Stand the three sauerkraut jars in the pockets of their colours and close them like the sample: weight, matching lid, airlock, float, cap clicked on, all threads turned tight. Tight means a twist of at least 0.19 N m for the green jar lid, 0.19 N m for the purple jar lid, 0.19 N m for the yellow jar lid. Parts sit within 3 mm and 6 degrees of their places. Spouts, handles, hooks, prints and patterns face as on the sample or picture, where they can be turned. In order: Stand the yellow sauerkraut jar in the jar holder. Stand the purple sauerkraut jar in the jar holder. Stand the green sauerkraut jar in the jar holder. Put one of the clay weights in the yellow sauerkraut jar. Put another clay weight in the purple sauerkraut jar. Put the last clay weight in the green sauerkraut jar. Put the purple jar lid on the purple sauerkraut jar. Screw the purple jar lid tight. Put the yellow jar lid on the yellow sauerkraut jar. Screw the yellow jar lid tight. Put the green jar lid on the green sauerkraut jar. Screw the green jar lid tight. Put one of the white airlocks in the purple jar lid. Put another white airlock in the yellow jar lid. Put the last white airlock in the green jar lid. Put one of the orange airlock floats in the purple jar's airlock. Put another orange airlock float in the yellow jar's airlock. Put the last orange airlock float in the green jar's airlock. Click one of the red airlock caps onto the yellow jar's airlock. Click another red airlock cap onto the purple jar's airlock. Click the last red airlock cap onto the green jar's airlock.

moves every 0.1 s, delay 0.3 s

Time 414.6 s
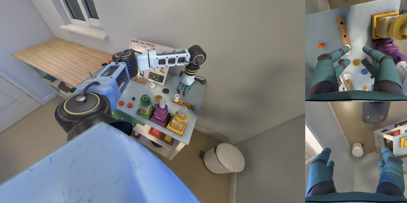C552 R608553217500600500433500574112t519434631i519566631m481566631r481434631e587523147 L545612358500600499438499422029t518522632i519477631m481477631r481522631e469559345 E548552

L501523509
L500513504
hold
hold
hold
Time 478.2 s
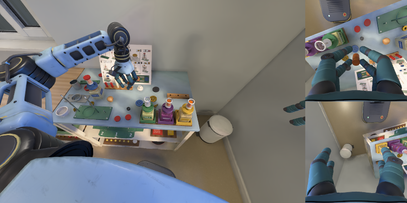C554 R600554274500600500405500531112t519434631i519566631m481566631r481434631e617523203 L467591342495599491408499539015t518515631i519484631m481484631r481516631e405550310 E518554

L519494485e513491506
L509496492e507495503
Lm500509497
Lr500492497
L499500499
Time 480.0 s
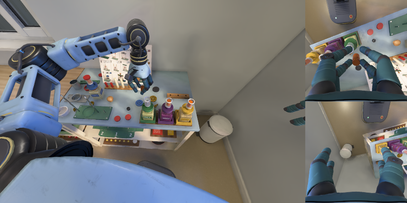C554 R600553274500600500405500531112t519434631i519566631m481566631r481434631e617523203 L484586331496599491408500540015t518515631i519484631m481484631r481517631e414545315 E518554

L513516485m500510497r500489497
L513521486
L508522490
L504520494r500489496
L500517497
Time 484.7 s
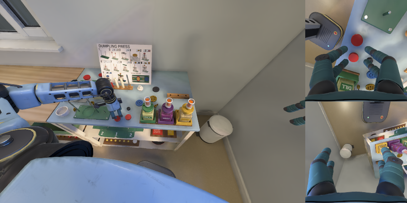C554 R600553274500600500405500531112t519434631i519566631m481566631r481434631e618523203 L444640327500600499470501595038t518527631i519473631m481473631r481527631e385556288 E518554

hold
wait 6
L501499499
hold
hold
hold
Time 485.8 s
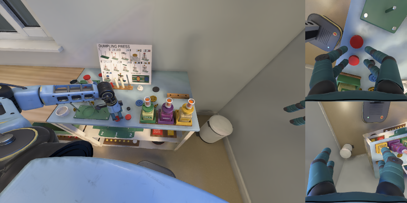C554 R600553274500600500405500531112t519434631i519566631m481566631r481434631e618523203 L444642328500600500472500596038t518527631i519473631m481473631r481527631e385557289 E518554

hold
L495506498
L491513497
L487521496
L486524496
L488524497
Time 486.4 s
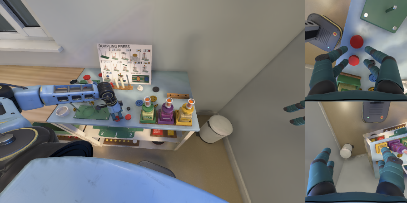C554 R600553274500600500405500531112t519434631i519566631m481566631r481434631e617523203 L443644327500600500472500596038t518527631i519473631m481473631r481527631e385557288 E518554

L492521498e502502503
L496514498e502499504
L499506499e502500503
Le501501501
hold
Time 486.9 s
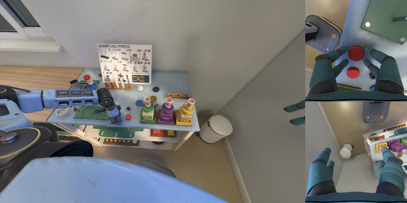C554 R600553274500600500405500531112t519434631i519566631m481566631r481434631e618523203 L439653326500600499472501596038t518527631i519473631m481473631r481527631e385559289 E518554

Li500499500
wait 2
Lt500489500i500511500m500511500r500489500
L499500499
L499500499t500497499i500505499m500505499r500495499
Lt500491497i500516495m500515495r500485495
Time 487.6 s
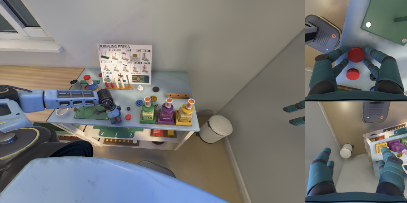C554 R600554274500600500405500531112t519434631i519566631m481566631r481434631e618523204 L439653327500600500472500596038t518527631i519473631m481473631r481527631e385559289 E518554

Lt500484493i500525489m500525489r500476489
Lt500482493i500526488m500526488r500474488
L500499499
hold
L500494499
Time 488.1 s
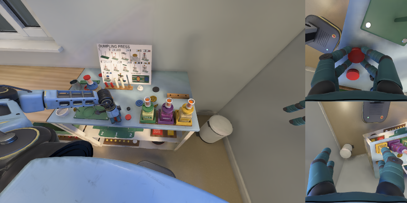C554 R600554274500600500405500531112t519434631i519566631m481566631r481434631e618523203 L439653326500600500472500596018t519517630i519483630m481483630r481517630e385559289 E518554

L500487500
L505478505501502500500
L514472514500506500500
L525470525500510500500
L534471535500513500500
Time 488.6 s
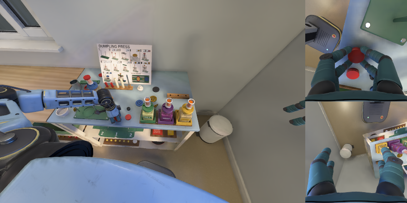C554 R600554274500600500405500531112t519434631i519566631m481566631r481434631e618523203 L438652326500600500472500596017t519517629i519483630m481484630r481517630e385558288 E518554

L541472542500514500500e529503537
L545473544500515500500
L547472542500516500500
L549472538501517500500
L551471533501517499500
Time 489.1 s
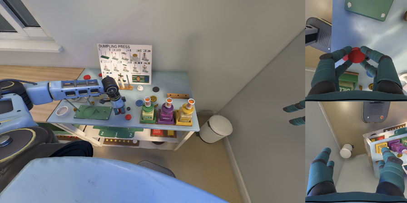C554 R600554274500600500405500531112t519434631i519566631m481566631r481434631e618523203 L450639339500600500487500599017t519517629i519483630m481484630r481517630e393559299 E518554

L554471529501517499500
L556470523501518499500
L558470517501518500500
L560469510501518500500
L561469503501518500500
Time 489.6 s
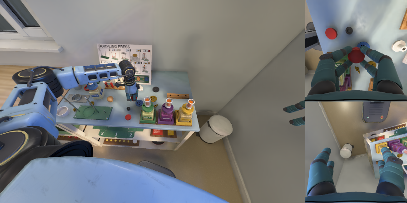C554 R600554274500600500405500531112t519434631i519566631m481566631r481434631e618523203 L469629353500600499509501600017t519517629i519483630m481484630r481517630e407559311 E518554

L561469496501518499500
L560470490501518499500
L559471483500518499500
L558472478500517500500
L557473474500516500500i501525488m501523489r501476489
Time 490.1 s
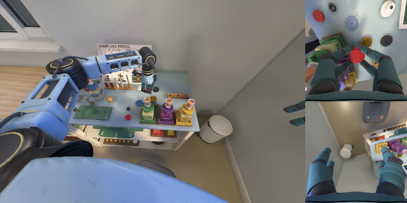C554 R600554274500600500405500531112t519434631i519566631m481566631r481434631e617523203 L496615357500600500537500593017t519517629i519483630m481484630r481517630e431556320 E518554

L555474470500515500500
L551476468500514499500
L546478469500513499500
L538481474501511499500
L529485480500509499500
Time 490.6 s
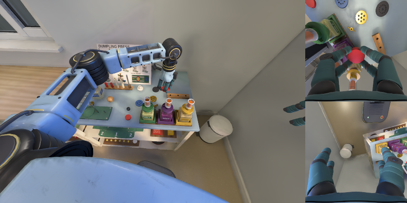C554 R600554274500600500405500531112t519434631i519566631m481566631r481434631e617523203 L518605349500600500556501583017t519517629i519483630m481484630r481517630e447552321 E518554

L519490487500506499500i501525488m501523489r501476489
Li501525488m501523489r501476489
Li501525488m501523489r501476489
Li501525488m501523489r501476489
Li501525488m501523489r501476489
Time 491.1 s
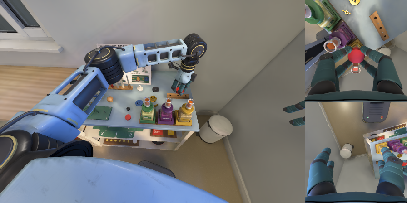C554 R600554274500600500405500531112t519434631i519566631m481566631r481434631e617523203 L535597339500600500568500573017t519517629i519483630m481484630r481517630e461548319 E518554

Li501525488m501523489r501476489
Li501525488m501523489r501476489
Li502525488m502523489r502476489
Lt499486495i502525488m502523489r502476489
Li502525488m502523489r502476489
Li502525488m502523489r502476489
Li502525487m502523489r502476489
Lt498486494i502525487m502523489r502476489
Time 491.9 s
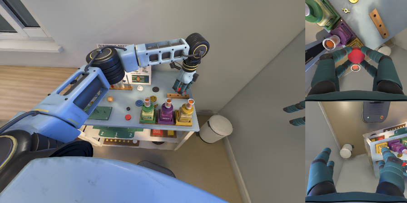C554 R600554274500600500405500531112t519434631i519566631m481566631r481434631e617523203 L535597339500600500569500573017t519517630i519483630m481484630r481517630e461548319 E518554

Li502525487m502523489r502476489
Li502525488m502523489r502476489
L498499499i502525488m502523489r502476489
Li502525488m502523489r502476489
Li502525488m502523489r502476489
Li502525488m502523489r502476489
Li502525488m502523489r502476489
Li502525488m502523489r502476489
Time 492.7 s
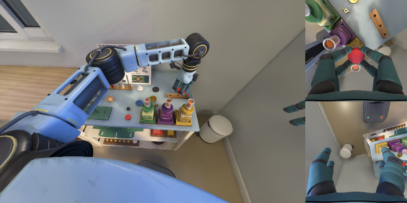C554 R600554274500600500405500531112t519434631i519566631m481566631r481434631e617523203 L535597339500600500569500573018t519517630i519483630m481484630r481517630e461548319 E518554

L499500498i502525488m502523489r502476489
L503500494i502525488m502523489r502476489
L508501489i502525488m502523489r502476489
L514502484i502525488m502523489r502476489
L519503479i502525488m502523489r502476489
L521504477i502525488m502523489r502476489
L521504477i502525488m502523489r502476489
L518506480i502525488m502523489r502476489
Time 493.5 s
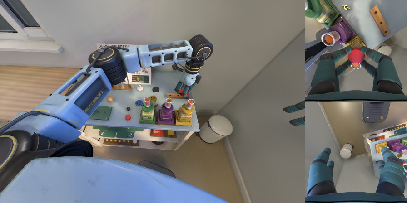C554 R600554274500600500405500531112t519434631i519566631m481566631r481434631e617523203 L538598336500600500569500573018t519517630i519483630m481484630r481517630e463548319 E518554

L514507484i502525488m502523489r502476489
L508509490i502525488m502523489r502476489
L503509495i502525488m502523489r502476489
L500509498i502525488m502523489r502476489
L499508499i502525488m502523489r502476489
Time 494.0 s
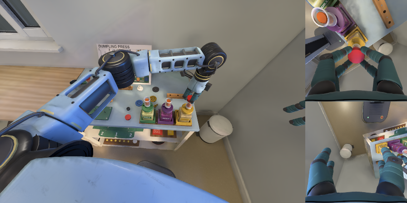C554 R600554274500600500405500531112t519434631i519566631m481566631r481434631e617523203 L546601328500600500569500573018t519517630i519484630m481484630r481517630e470549316 E518554

L498506499i502525487m502523488r502476488
Li502525488m502523489r502476489
Li502525488m502523489r502476489
Li502524488m502523489r502476489
Li502524488m502523489r502476489
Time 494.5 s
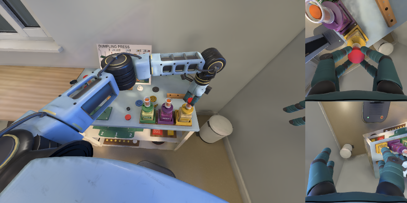C554 R600554274500600500405500531112t519434631i519566631m481566631r481434631e617523203 L547604327500600500569500573017t519517630i519484630m481484630r481517630e471551316 E518554

Li502524488m502523489r502476489
L498501499t499481492i502530483m502529484r502470484
L498503499t499480491i502532481m502531482r502468482
L498505499i502532481m502531482r502468482
L498507500i502532482m502530483r502468482
L498509500i502532482m502530483r502468482
L498511500i502531482m502530483r502468482
L498512500i502531481m502530483r502468482
L498513500t499480490i500531482m500530482
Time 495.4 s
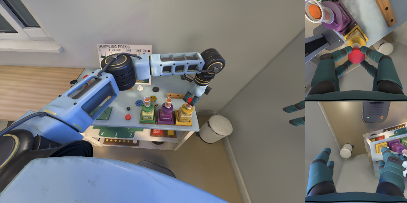C554 R600554274500600500405500531112t519434631i519566631m481566631r481434631e617523204 L547604327501600500569499573017t519517629i519484630m481485629r481517630e471551316 E518554

L498514500
L498514500
hold
hold
L498509500
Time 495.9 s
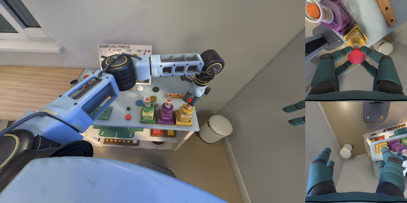C554 R600554274500600500405500531112t519434631i519566631m481566631r481434631e617523205 L548605328501600501569499573016t519517629i519485629m481485629r481517630e472552317 E518554

L498504500t499484494i500524489m500523489r500474488
L498501500t500495498i500509497m500508497r500491497
L498499500t500501500i500499500m500499500r500501500
L498499500t500503500i500497500m500497500r500503500
Lt500504500i500496500m500497500r500504500
L498499499
hold
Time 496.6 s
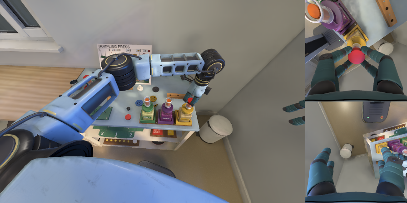C554 R600554274500600500405500531112t519434631i519566631m481566631r481434631e617523204 L547605327501600500569500573019t520518629i519483629m481483629r481519630e471552316 E518554

hold
Lt500499500
hold
Lt499502501i500497501m500496501r500502501
L498494500
